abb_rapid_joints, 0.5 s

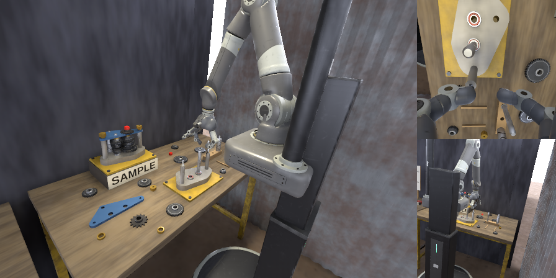R joints 19 20 11 139 -17 21 -4, 419 -54 179, 6 0 -100, 100 2 6, 30, tips 0 -28 158, 30 119 162, 0 25 160, -30 121 161. Torso joints 872. Base. Camera -159 665 589, 56 -74 -37, -77 -63 9
MoveAbsJ [19.5,20.3,11.3,139.0,-16.6,20.7,-4.5], vmax, fine, tool0;
g_MoveTo 29.8;
Set_thumb [0.0,-27.7,157.5];
Set_index [30.3,119.4,161.8];
Set_middle [0.0,25.4,160.1];
Set_ring [-30.3,120.7,160.6];
Set_torso [871.8];
Set_base [0.0,0.0,0.0];

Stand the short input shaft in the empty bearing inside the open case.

MoveAbsJ [33.0,28.4,12.0,123.1,-17.7,30.9,-22.6], vmax, fine, tool0;
g_MoveTo 30.1;
Set_thumb [0.0,-27.6,157.6];
Set_index [30.3,124.4,156.8];
Set_middle [0.0,25.0,160.0];
Set_ring [-30.3,123.1,158.1];
